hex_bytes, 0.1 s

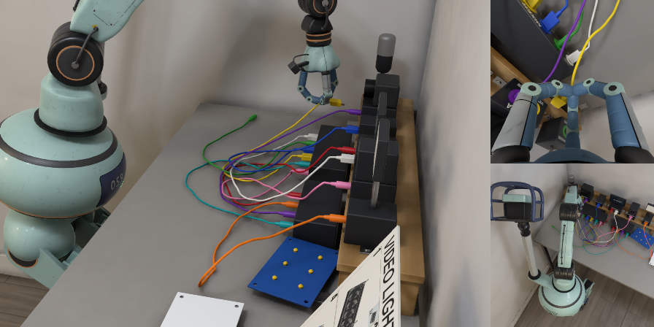R 206 538 1412, 13 99 -3, -22 5 97, 0, tips 0 -5 133, 7 4 133, -5 4 132. Base. Camera 652, 1 45 89, 100 -3 0

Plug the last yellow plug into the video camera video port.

7B47C782C806804825BE2800800800800800800800800800800800800
